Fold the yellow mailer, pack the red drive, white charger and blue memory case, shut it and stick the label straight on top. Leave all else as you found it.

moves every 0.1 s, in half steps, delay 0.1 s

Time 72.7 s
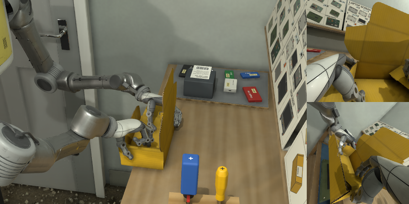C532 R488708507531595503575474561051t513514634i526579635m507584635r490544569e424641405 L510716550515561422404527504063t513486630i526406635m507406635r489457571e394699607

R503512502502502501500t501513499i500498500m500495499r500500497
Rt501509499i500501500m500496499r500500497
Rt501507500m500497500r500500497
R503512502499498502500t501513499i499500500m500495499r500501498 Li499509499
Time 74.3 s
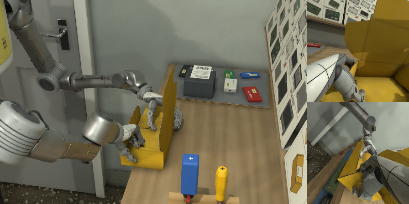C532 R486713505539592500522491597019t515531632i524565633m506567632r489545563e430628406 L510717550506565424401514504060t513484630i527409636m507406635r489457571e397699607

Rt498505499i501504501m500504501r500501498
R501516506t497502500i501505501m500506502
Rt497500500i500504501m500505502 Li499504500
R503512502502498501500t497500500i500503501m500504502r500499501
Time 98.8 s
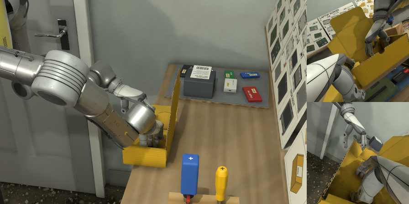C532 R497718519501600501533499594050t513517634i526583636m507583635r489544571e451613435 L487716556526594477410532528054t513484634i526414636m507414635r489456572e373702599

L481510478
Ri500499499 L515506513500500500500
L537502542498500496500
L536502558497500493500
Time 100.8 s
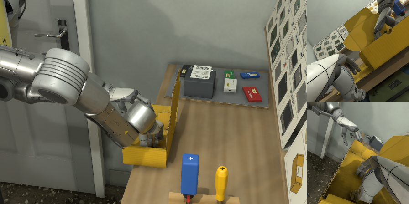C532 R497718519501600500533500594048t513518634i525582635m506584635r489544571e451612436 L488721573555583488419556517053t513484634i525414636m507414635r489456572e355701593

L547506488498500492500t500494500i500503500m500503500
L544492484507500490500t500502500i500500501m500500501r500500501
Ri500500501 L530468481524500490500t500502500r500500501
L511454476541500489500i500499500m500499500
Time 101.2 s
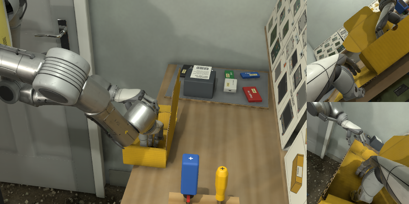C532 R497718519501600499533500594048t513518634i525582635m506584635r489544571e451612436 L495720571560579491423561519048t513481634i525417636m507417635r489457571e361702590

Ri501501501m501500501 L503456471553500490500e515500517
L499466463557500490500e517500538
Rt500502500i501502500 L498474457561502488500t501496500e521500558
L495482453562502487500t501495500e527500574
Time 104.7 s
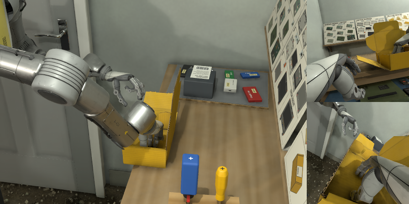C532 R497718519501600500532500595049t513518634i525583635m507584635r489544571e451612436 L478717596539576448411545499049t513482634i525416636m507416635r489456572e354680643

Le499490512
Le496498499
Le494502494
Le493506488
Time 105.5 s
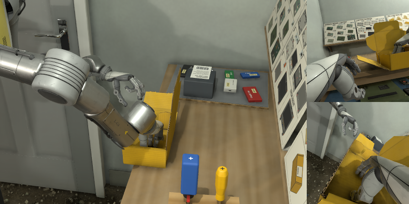C532 R497718519501600500533500595050t513518634i526586635m507584635r489544571e451612436 L478717596539576448411545498049t513482634i525416636m507416635r489456572e349691624

Rm500500501 Le517528432
Ri500503501 L503504492e528528420
Rt500499500 Le530520441
hold
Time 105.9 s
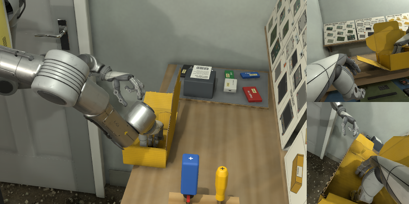C532 R497718519501600501533499595050t513518634i526585636m507584636r489544571e451613435 L478717596539576448411545498049t513482634i525416636m507416635r489456572e351699601

Ri500503500
Rt500499501m500500499
Ri500502500
Rt500500501 L504506493
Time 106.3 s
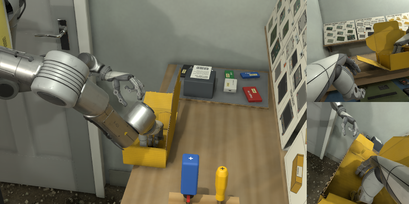C532 R497718519501600501533499595050t513518634i526585636m507583635r489544571e450613435 L478717596539576448411545499049t513482634i525416636m507416635r489456572e352700595

L515508496495500504500e520496557
Rm500500501 L528510497490502508500e529492582
Ri500501500 L546512493481502511500e545488605
L557510483476502510500e559488595
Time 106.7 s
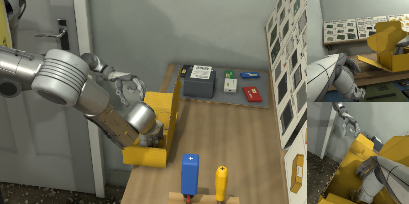C532 R497718519501600500533499595050t513518634i526585636m507584635r489544571e451613436 L481717596536574444409542497049t513482634i525416636m507416635r489456572e355700599

L546492464484502506500
Ri500501500m500501500 L528468444e530498527
Ri500501500 L517454432507500493500e516496526
Rt500501500 L521450430515498486500e515496532
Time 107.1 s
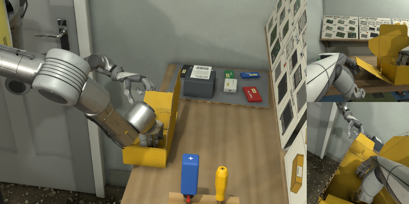C532 R497718519501600500533500595050t513517634i526585635m507583635r489544571e451612436 L489713589534570437408539494049t513482634i525416636m507416635r489456572e363700605

L523454426520496482500e513498521
Ri500499501 L521460420520494477500e507500504
Rt500501501 L515474414516490472500e493500488
L511490413513488470500e485502480
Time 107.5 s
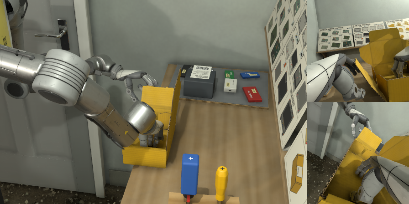C532 R497718519501600500533499595050t513517634i526585635m507583635r489544571e451613436 L493703575546572448415552496049t513482634i525416636m507416635r489456572e365701599

Rt500502501 L509508415508490474500e484502467
Ri500499500 L509520422506494480500i501500500
L509518443511512483500
Ri499498500 L505512467518534483500
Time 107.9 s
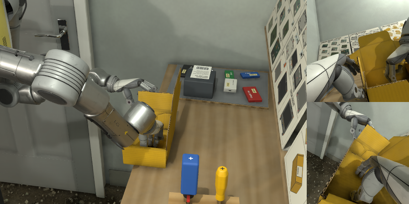C532 R497718519501600500533499595051t513517634i526584636m507584635r489544571e451613436 L495702560561565455425566496049t513482634i526416636m507416635r489456572e361702583

L506510477521550487500
L506512477522556493500
Rt501506500i500502500 L505512475527554496500
L502514472532552500500
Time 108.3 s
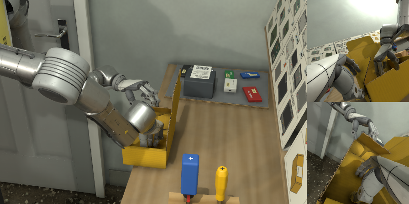C532 R497718520501600500532500595052t513514635i525581635m507584635r489544571e451612436 L495703557550568447436571530050t513482634i525415635m507416635r489456572e373698615

Rt501507499i501503500 L500516471535550502500i501502500
Rt501507499m500499500 L497518472537550503500
Rt501507499i501503500 L498522474538542504500i500503500
Rt501506500i500500501 L500524476539530507500t500499500i500502500
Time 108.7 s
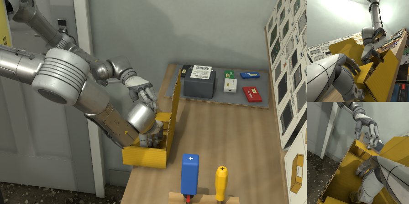C532 R497718519501600500533500595052t513515634i525583635m507585635r489544571e451613435 L495704553534581452453559566052t513484634i526416636m507416635r489456572e399679644

Rt501510499i500497500m500496499r500500498 L501520477543512508500t500494500i499502500m500503500r500500499
Rt501515499i500494500m499493499r500500497 L505520479547494510500t501492499i499502499m500505499r500500497
Rt501516498i499493499m499494499r500500497 L505518482538486509500t500492499
Rt501514499i499494500r500500497 L507514486525488505500t500492499i500501500m500503500r500500497
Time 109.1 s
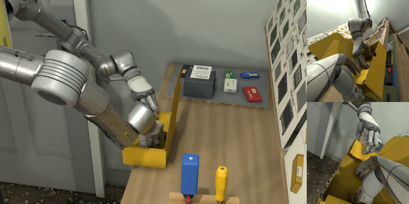C532 R497718519501600500533499594049t513516634i526583635m507580634r489544569e450613435 L495707551528593477453534581049t513484634i525419635m507418634r489456570e413673644

Rt501512499i500495500m500499500r500500497 L505512489514494505500t500492499r500500497
Rt501509500i500497500m500502501r500500497 Lt500492500m500500501r500500497
Rt500507500i500499500m501503501r500500497 Lt501492500r500500497
Rt500506500r500501498 L503510495t500494500i500499500m500499501r500499497
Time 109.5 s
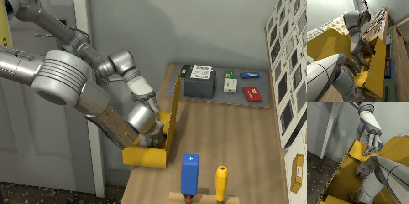C532 R497718519501600500533499594047t513517634i525582635m506579635r489544566e451613435 L496708551528595486450527582050t513485634i525419635m507418635r489456566e416675640

Rt500504500i500501500m500503500 L503512495502500501500t501491499m500500501r500499499
Rr500501501 L502516494509510501500t501484498i500503499m500504499
Rt500503500r500500503 L502520494519524501500t501483498i500505499m499506499r500500501
L503524492524532500500t501482497i500506499m499508498
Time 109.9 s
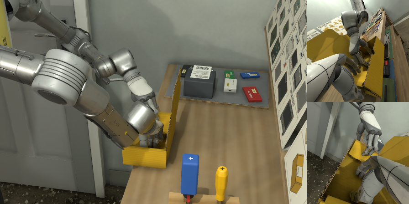C532 R497718519501600500533500594049t513517634i525582635m507582635r489545565e451613435 L495709551528595489454524586048t513482634i525420635m507417635r489455565e417674641

Rt500504500r500499503 L503526492526534498500t501482497i500505499m500509498
L500524493521534497500t501482497i499505500m500508499
Rt500506500i500500501 L499522494515536496500t501482497i499504500m500508499
Rm500499500r500500499 L499520497506538494500t501481496i500504500m500507499
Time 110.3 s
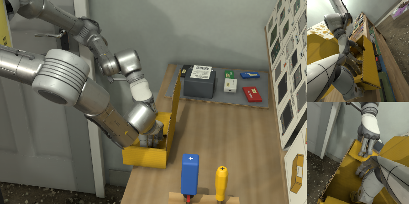C532 R497718519501600500533500595049t513516634i525582635m506582635r489544568e451613435 L495712551530595498477510597035t514476633i525427634m507424634r489456565e428664643

Rr500501498 L498520496500540493500t501480496i500505499m500507499
L498520496496542492500t501479495i500506499m500507499r500499499
Rt500505500m500501500 L496520495496542492500t500478495i499506499m500506499
Ri500501500 L494520494494542494500t500478494i499506498r500499498e524418533
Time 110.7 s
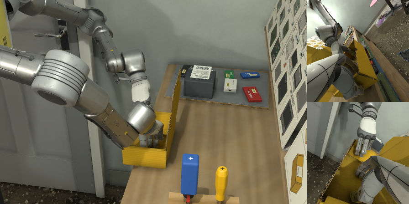C532 R497718519501600500533499595049t513516634i525581635m506581635r489545566e451613435 L495713552535593489505510599025t515472633i525431634m506431633r489455565e434653647

Rt500504500r500500501 L493520493496542495500t499484496i500503499m500501500r500499497e522426525
Ri501502500r500499502 L493516488497530498500t498491498i501499500m500499500e513446521
Rt500505500i501501500 Lt497495499i501497501m500497501r500499497e499468519
Rt501507500i500500501m500499500r500499500 Lt497496500i501496502m500496502
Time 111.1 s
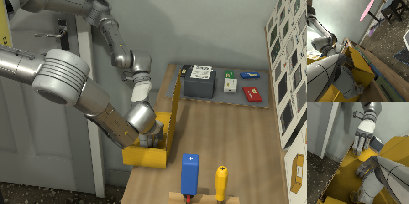C532 R497718519501600500533500595050t513516634i525581635m506583635r489544568e451613435 L494715553536591479528511595023t515472633i525431633m506432633r489454562e440643648

Rt501508500m500498500r500501498 Lt497497500m500496502r500501500
Rt501509500i500499500r500501497 Lt498498500i501498500m500497501r500501502
Rt501508500i500499500 L498510492t498486497i500505498m500503498r500501504
Rt500506500i500499500r500500498 L499510494499506502500t500471491i499512496m500511495
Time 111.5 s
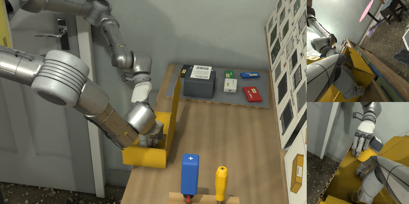C532 R497718519501600500533499594048t513517634i525582635m506581635r489545566e450613435 L495715552536591479528511595031t514475634i526427635m506428635r489454562e441642648

Rt500505500i500499500m500501500r500500499 L499510497499508502500t501466488i498515496m500513495r500500501
Rt500504500r500500501 L499510497499506502500t501465487i498514496m500510496r500500499
Rt500504500i500501500m500502500r500500502 L503510499499504504500t501464487i498512497m499507498
Rt500503500r500499503 L503510502499504504500t501464486i499512496m499508497
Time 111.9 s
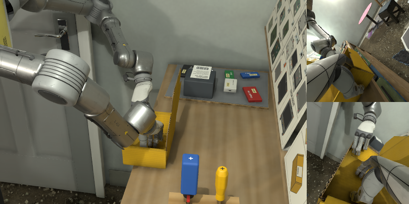C532 R497718519501600500533500594049t513517634i525582635m506582635r489545565e451613435 L495715553535591476532512594021t515471633i525432634m507436631r489453562e441641648

L504508505499502504500t501464486i499514496m499509497
Rt500505500 L504508508497498505500t501465485i499516494m500510495r500500499
Rt500507500i500498500m500499500r500501499 L507506512t501463484i498520493m500515494
Rt500508500m500498500r500501498 L507504514499494504500t501463484i497522492m500516493
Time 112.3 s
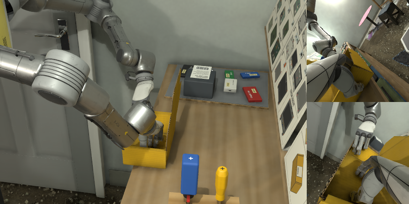C532 R497718519501600500533500594049t513517633i525583635m506583635r489544567e451613435 L495715554534590474533515593019t516467633i526430635m506434633r489453561e442639648

Rt500509500i500496500m500497500r500500497 L504502515501494506500t500464484m499518492
Rt500507500r500500497 L504502515499494504500t500465485
Rt500504500i500496500r500501497 L503500514t500465484
Rt500501500m500501500r500501499 L502498511501496503500t500465484
